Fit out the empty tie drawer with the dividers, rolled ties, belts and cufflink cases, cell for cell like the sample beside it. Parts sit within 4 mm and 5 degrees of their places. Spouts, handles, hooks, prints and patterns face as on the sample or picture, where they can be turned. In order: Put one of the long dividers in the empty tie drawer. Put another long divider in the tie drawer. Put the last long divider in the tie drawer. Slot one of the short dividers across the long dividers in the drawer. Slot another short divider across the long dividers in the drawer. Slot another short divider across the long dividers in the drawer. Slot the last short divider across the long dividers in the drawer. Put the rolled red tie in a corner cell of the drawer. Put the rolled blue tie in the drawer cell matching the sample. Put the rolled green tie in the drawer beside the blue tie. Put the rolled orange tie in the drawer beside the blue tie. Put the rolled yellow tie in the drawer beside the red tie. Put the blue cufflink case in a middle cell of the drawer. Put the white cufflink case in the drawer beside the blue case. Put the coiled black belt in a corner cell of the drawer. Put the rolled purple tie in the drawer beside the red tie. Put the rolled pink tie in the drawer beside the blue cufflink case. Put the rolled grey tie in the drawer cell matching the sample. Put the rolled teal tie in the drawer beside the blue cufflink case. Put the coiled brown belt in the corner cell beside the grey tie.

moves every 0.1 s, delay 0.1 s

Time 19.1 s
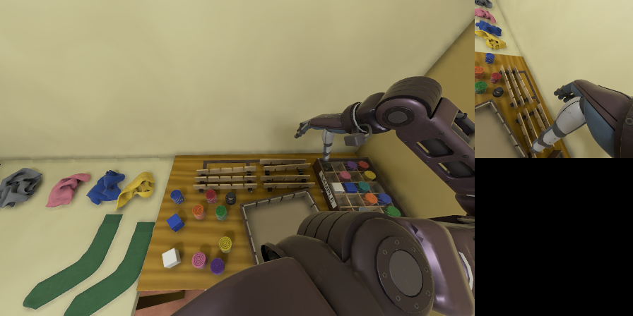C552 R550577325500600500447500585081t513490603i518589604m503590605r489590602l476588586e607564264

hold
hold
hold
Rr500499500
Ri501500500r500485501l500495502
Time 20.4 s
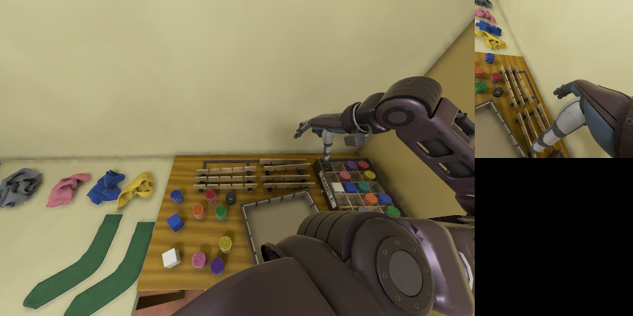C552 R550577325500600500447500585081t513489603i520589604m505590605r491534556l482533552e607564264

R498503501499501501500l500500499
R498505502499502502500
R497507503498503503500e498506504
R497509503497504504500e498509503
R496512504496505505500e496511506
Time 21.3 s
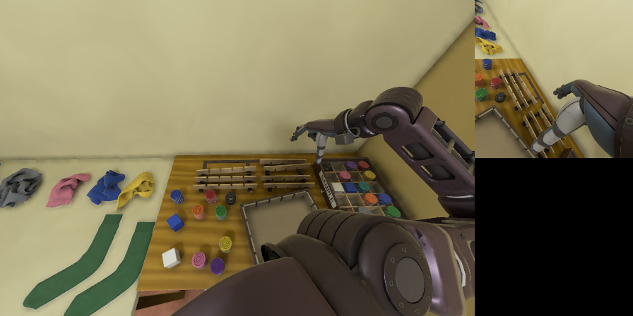C552 R549583327490599493455501589081t513489603i520589604m505590605r491534556l482533551e606570266

R488523508492508509500e493519508
R485525508492508509500e491521509
R482527508491508509500e490521511
R479529508490508509500e488522513
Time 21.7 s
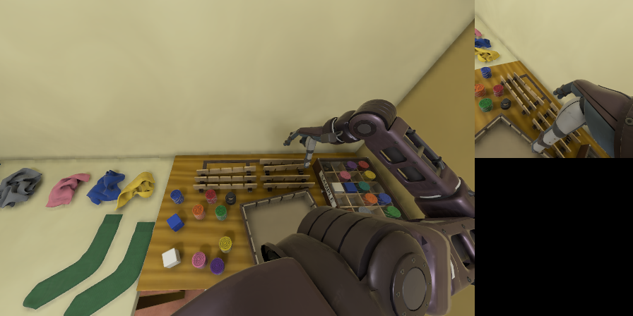C552 R544592329477596485465506593081t513489603i520589604m505590605r491534556l482533551e603577268

R475530508489507509500e487522515
R471531507489507508500e485523516
R467531506489506508500e483522518
R463531505489506507500e481522519
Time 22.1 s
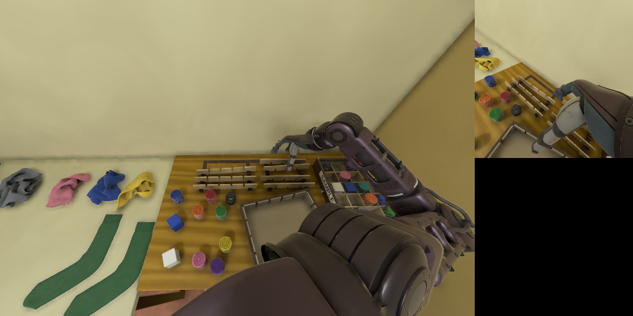C552 R535603332464590474473517595081t513489603i520589604m505590605r491534556l482533551e598586274

R459531504489505506500e480520521
R456531502489504504500e478518523
R454530500489503503500e477516524
R452528498490502502500e475514525
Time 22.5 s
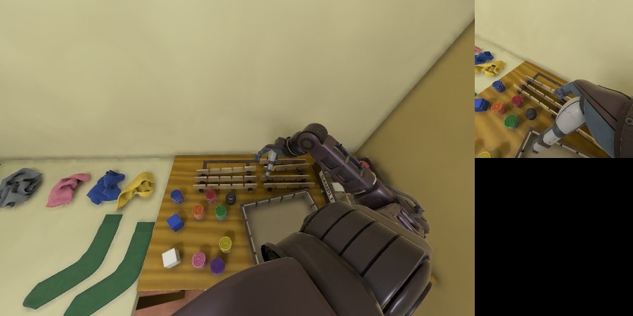C552 R519614333455581463477529593081t513489603i520589604m505590605r491534556l482533551e590595282

R451527496491502500500e474512526
R451526494493501499500e474509527
R453525492494500497500e474505528
R455524491495499496500e474502528
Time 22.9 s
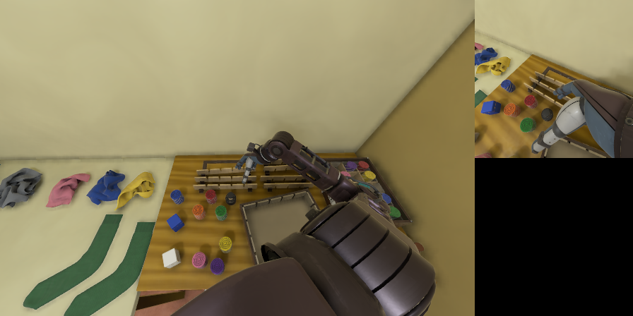C552 R501625332453576455480541589081t513489603i520589604m505590605r491534556l482533551e580600291

R458522491497499494500e473498529
R461521491499499493500e474496528
R465521491501499492500e474493528
R471521492502499492500e476490527
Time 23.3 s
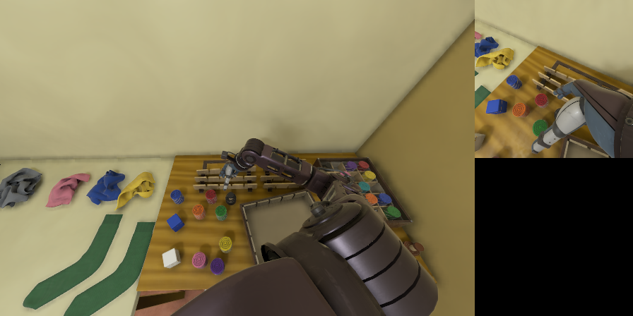C552 R485633329460577450482546587081t513489603i520589604m505590605r491534556l482533551e568601302

R476520494504499491500e477487526
R481518498506499491500e478485524
R486518501508500490500e479483523
R491517504509500490500e480481522
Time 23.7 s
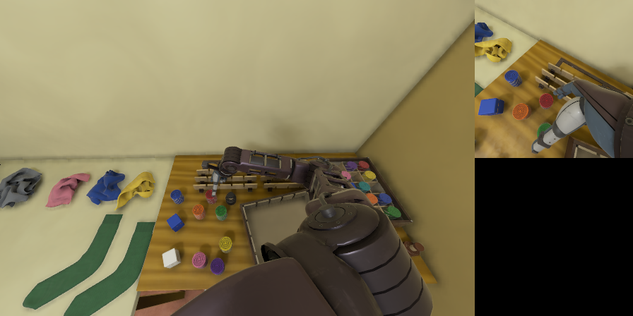C552 R475641327469583454486544589081t513489603i520589604m505590605r491534556l482533551e559597312

R495516507510500490500e482480521
R499513510510500491500e484479519
R502512513511500491500e486479517
R505510515511500492500e488478515
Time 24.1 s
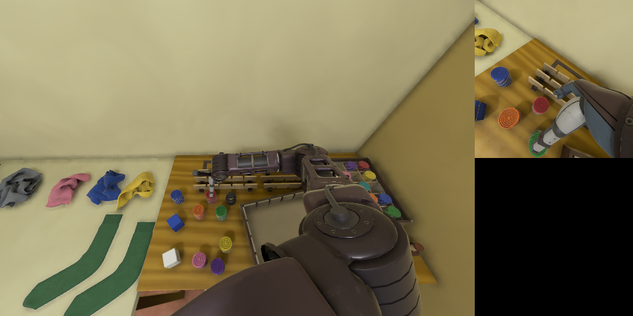C552 R473647331481592465491534594081t513489603i520589604m505590605r491534556l482533551e551590320

R507508517511500493500e489479513
R509505518511501493500e491479512
R510503519511501494500e492480511
R510502518510501494500e493482509
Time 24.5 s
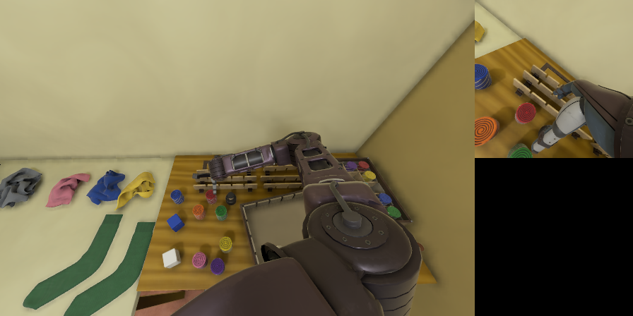C552 R476650338490597480495520598081t513489603i520589604m505590605r491534556l482533551e546582325

R510501518509501495500e495484507
R509500516509501496500e495485506
R508499514508500496500e497486505
R507499512506500497500e497489504
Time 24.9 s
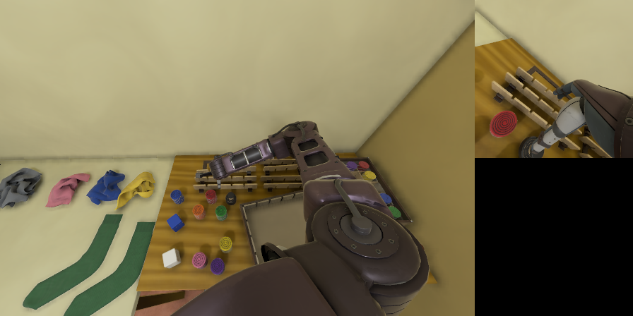C552 R481651346496600492497507600081t513489603i520589604m505590605r491534556l482533551e544576328

R506499509504500498500e499491503
R504499506503500499500e499492503
R502499503502500499500
hold
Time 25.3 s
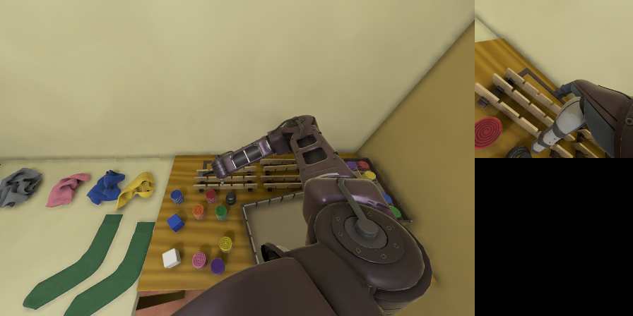C552 R483650350499600499497501600081t513489603i520589604m505590605r491534556l482533551e543573329

hold
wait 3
R499502498
hold
R499501498
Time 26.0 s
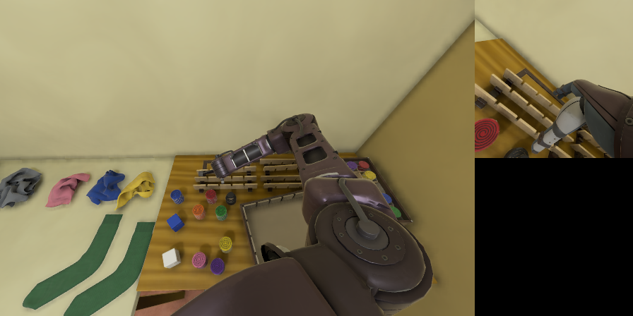C552 R483650351500600500497500600081t513489603i520589604m505590605r491534556l482533551e543572329

hold
hold
R500501499t500501500i500499500m500499500
R500506499t500512501i500485501m500488500
R500513498t500512501
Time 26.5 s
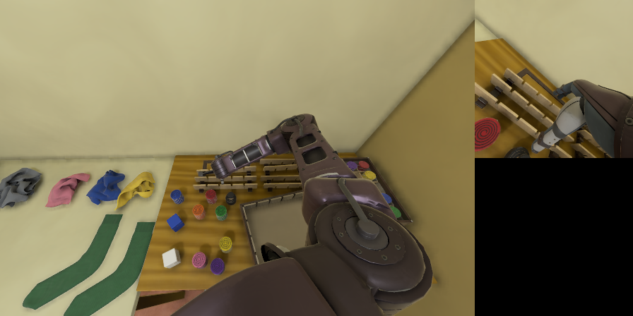C552 R483650350500600500497500600081t513491604i520587605m505589605r491534556l482533551e542573329

R500522498t500514501i500488500m500488500
R501529498t500513500i500489500m500488500
R502534499t500512500i500488500m500488500
R501534498t500512500i500488500m500488500e491515495
